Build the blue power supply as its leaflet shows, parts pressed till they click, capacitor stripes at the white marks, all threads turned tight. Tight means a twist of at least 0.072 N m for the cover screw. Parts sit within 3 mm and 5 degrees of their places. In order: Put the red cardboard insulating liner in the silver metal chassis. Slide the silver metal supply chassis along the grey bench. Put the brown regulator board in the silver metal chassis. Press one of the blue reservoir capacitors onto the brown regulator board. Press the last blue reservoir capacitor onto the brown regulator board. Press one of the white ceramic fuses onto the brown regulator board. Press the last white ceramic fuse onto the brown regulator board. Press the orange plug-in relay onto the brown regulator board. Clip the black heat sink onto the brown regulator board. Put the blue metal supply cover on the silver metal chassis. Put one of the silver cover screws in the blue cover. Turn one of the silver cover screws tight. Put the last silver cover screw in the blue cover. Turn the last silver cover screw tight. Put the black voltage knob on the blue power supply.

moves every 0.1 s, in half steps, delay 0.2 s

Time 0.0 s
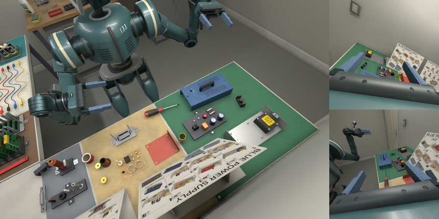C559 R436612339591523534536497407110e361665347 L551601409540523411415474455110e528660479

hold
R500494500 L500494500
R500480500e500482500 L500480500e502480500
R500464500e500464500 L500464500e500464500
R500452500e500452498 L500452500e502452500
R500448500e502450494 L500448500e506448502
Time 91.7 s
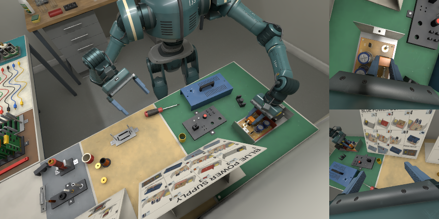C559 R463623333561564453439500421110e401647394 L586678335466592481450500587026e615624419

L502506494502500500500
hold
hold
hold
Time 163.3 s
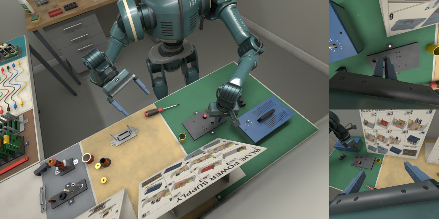C559 R464623332561564453439500421110e401647394 L547668331500600500400500492007e585622395

L540492486500404500500
L540490486500404500500
L538490486502406500500
L538490486500406502500
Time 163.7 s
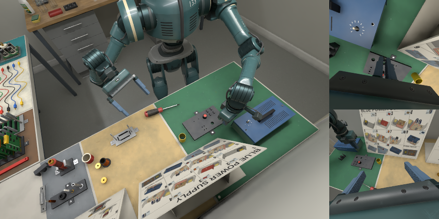C559 R464623332561564453439500421110e401647394 L555666328500600499428500431007e586623396

L538492486500406502500
L540492486500404502500
L538490486502406500500
L538490486502406500500e490494494
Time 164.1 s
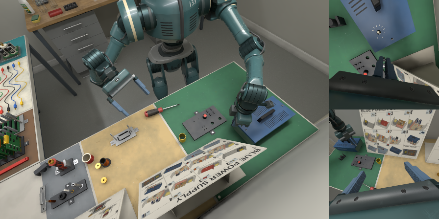C559 R464623332561564453439500421110e401647394 L563664325499600500488500401007e586622396

L538490484500406500500
L536496486500408500500
L528512490500432500500
L516530494500458500500
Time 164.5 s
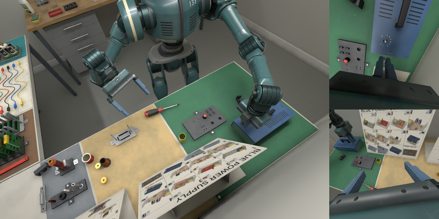C559 R463623332561564453439500421110e401647394 L571663322499600500554501416007e585620395

L508528498500482500500
L502510498
hold
L498500500500500500500
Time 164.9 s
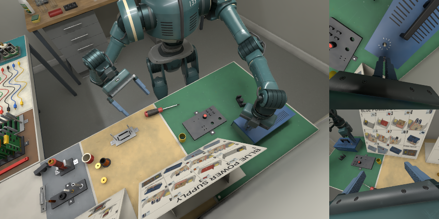C559 R464623332561564453439500421110e401647394 L575667321500600500580500439007e584621395

L500500500
hold
L500500498
L500502498500498498500
L500506498
L500510498
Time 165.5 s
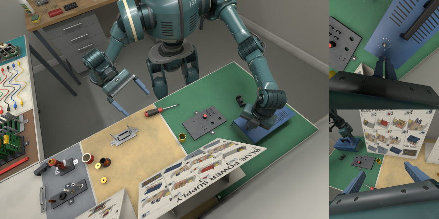C559 R464623332561564453439500421110e401647394 L575667321499600500580500440007e584620395

L500512500
L500512500
L500512500
L500512500
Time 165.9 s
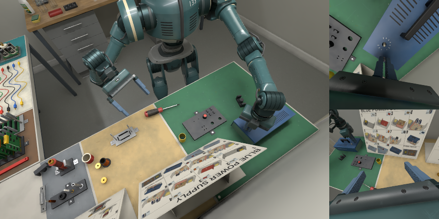C559 R464623332561564453439500421110e401647394 L575668320500600500580500440007e583621394

L500508500
hold
L500500500
hold
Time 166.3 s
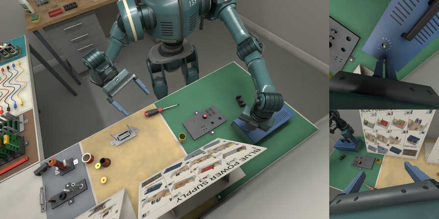C559 R463623333561564453439500421110e401647394 L575670320501600500580499440007e583621395

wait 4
L500500500500502500500
L500500500502516500500
L500500500502536500500
L500500500500572500500
L500500500500604500500
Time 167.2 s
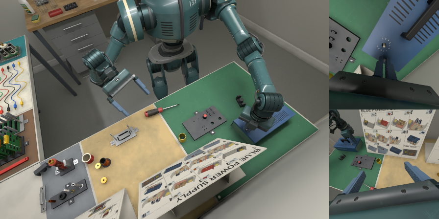C559 R464623332561564453439500421110e401647394 L575670320501600500578500437007e583621394

L500500500500620500500
L500500500500624500500
L500500500500622500500
L500500500500624500500
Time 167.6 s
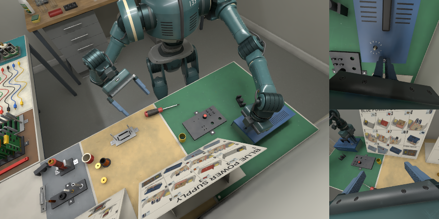C559 R464623332561564453439500421110e401647394 L575670320501600501533501406007e584619394

L500500498500622500500
L500500498500624500500
L500500498498624500500
L500500498498626500500
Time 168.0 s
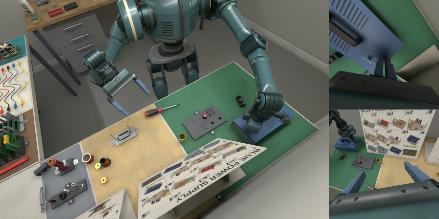C559 R464623333561564453439500421110e401647394 L575670321500600501439501421007e586617394

L498500498498624500500e502500500
L498500498498624500500
L498500496500624500500
L498500498500624500500
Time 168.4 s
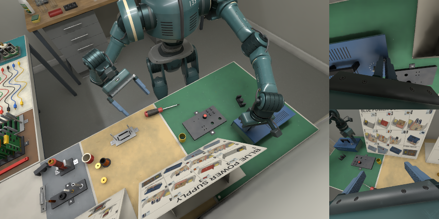C559 R464623333561564453439500421110e401647394 L576670321501600501400501499007e587616394

L498500498498624500500
L496500498498624502500
L496500498500624500500
L496500498500624500500
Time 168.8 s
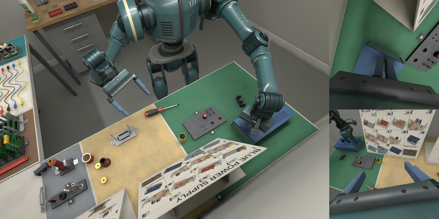C559 R464623332561564453439500421110e401647394 L576670321501600501428500569007e588615394

L496500498500624500500
L496500498500624502500
L496500500500624502500
L496500500500624500500
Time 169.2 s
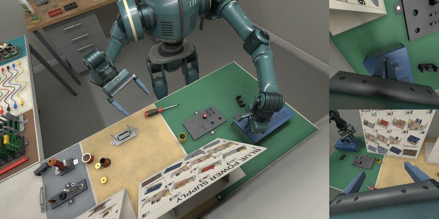C559 R464623332561564453439500421110e401647394 L576670320501600500519499598007e588613394

L496500500500624500500
L496500500500616500500e498502500
L496500500500576500500
L498500500500530500500
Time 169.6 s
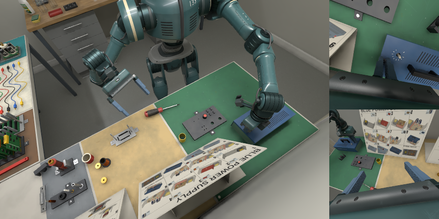C559 R464623332561564453439500421110e401647394 L576670320500600500588499547007e589611394

hold
hold
L498500500500484500510
L498500500500464500506
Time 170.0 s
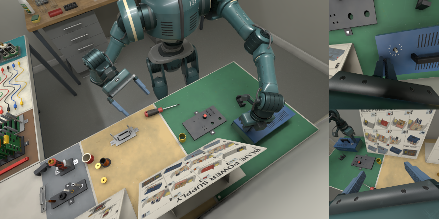C559 R464623332561564453439500421110e401647394 L576670320500600500599500514007e589612394

L500500500500428500500
L500500502500396500500
L500500502500378500500
L502500500500374502500
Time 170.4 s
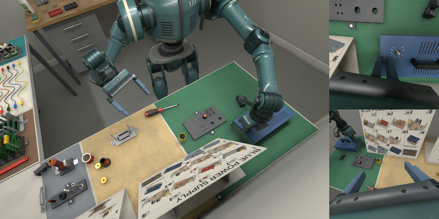C559 R463623332561564453439500421110e401647394 L575670320500600500592500540013e589612394

L500500500500376502500
L500502500502376500500
L500500500500376500500
L500500500500376500500e496512502
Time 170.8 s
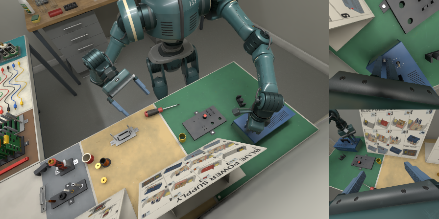C559 R464623332561564453439500421110e401647394 L575670320500600500528500596013e589613394

L500500500500376500500
L500502500500376502500
L500500500500376500500
L500500500500376500500
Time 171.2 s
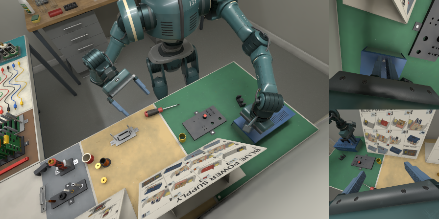C559 R464623332561564453439500421110e401647394 L575670320500600501442500582013e587615394

L498500500500376500500
L500500500500374500500
L500500500500376500500
L500500500500376500500e492512500
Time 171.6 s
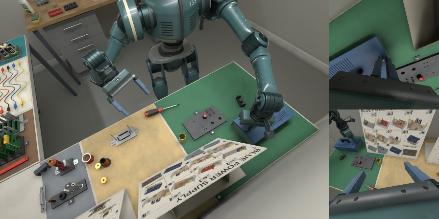C559 R464623332561564453439500421110e401647394 L575670320500600500400500506013e587616394

L500500500500378500500
L500500500500376500500
L500500500500376500500
L500500500500376500500
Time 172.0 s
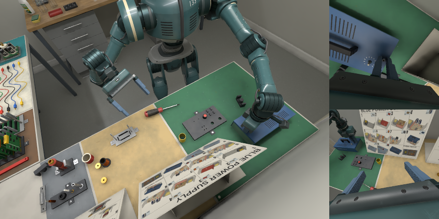C559 R464623332561564453439500421110e401647394 L575670320500600500432501426013e586618394

L500500500500376502500
L500502500500376502500
L500502500500376500500
L500500500502384500500e488510502
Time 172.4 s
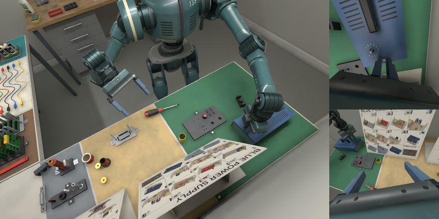C559 R464623332561564453439500421110e401647394 L575670320500600500515500401013e585619395

L500500500500426500500
L500500500500472500500
hold
hold
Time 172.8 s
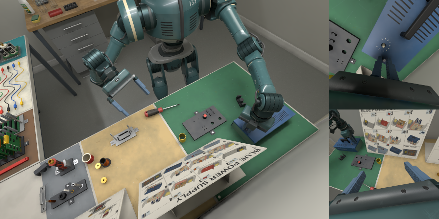C559 R464623332561564453439500421110e401647394 L575670320500600501577500436013e583621394

L500500500
hold
L500500500500508500486
L500500500500522500500
L500500500500552500500
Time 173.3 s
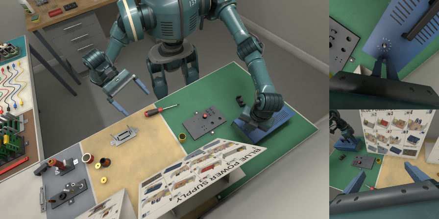C559 R464623332561564453439500421110e401647394 L575670320500600500580500440013e583621394

L500500500500590500500
L500500500500614500500
L500500500500622500500
L500500500500624500500
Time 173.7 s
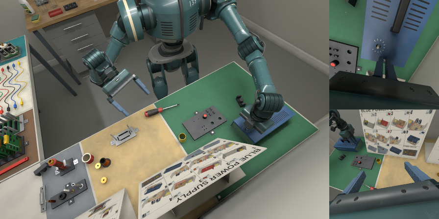C559 R464623332561564453439500421110e401647394 L575670320500600500544500410007e584620394

L500500500500624498500
L500500498500624498500
L500500498500624500500
L500500498498624500500
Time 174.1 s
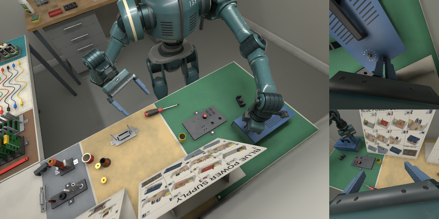C559 R464623333561564453439500421110e401647394 L575670321500600501468501405007e586618394

L500500498498624500500e504502502
L500500498498624500500
L498500498500624500500
L498500496500624500500
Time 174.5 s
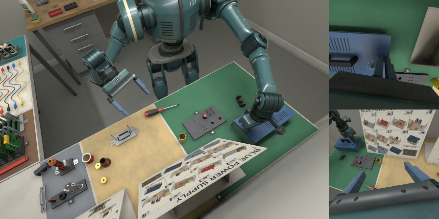C559 R464623333561564453439500421110e401647394 L576671321501600501406501466007e587617394

L498500496500624500500
L498500496498624500500
L496500498498624502500
L496500498500626502500
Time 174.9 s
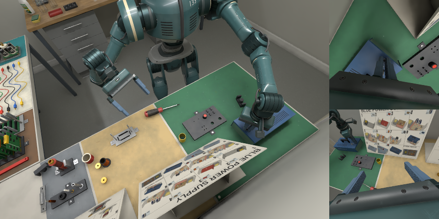C559 R464623333561564453439500421110e401647394 L576671321501600501421500561007e587615394

L496500498500626500500
L496500498500624500500
L496500498500626500500
L496500498500624502500
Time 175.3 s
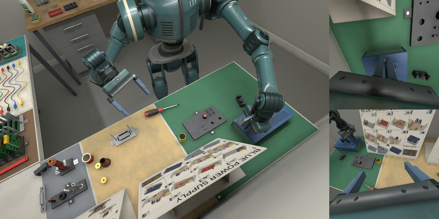C559 R464623332561564453439500421110e401647394 L576671321501600501497499600007e588614394

L496500500500624502500
L496500500500624500500
L496500500500624500500
L496500500500598500500
